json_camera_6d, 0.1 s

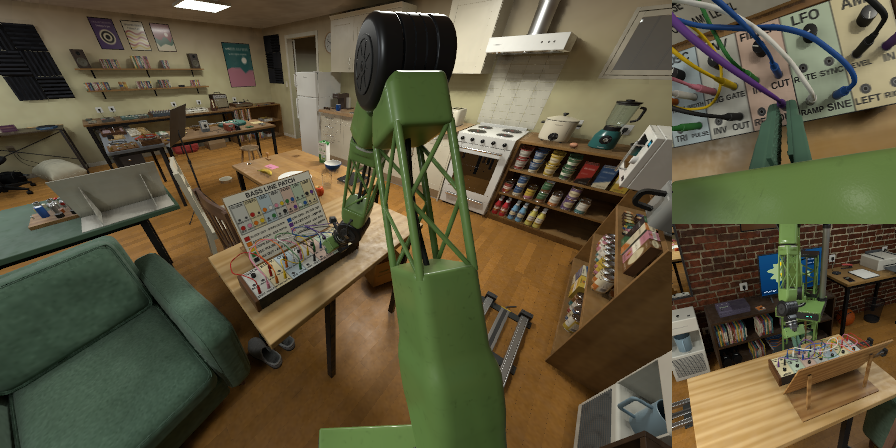R -34 109 934, -39 43 82, 74 -38 55, 9. Base. Head -2 35. Camera 1493, 0 -82 -57
{"arm": {"position": [-0.034, 0.109, 0.934], "rotation": [-0.549, -0.817, 0.173, 0.741, -0.381, 0.553], "gripper": 0.009}, "base": [0.000, 0.000, 0.000], "head": [-0.033, 0.606]}

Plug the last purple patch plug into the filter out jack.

{"arm": {"position": [-0.034, 0.115, 0.938], "rotation": [-0.550, -0.816, 0.175, 0.742, -0.382, 0.552], "gripper": 0.000}, "base": [0.000, 0.000, 0.000], "head": [-0.035, 0.606]}
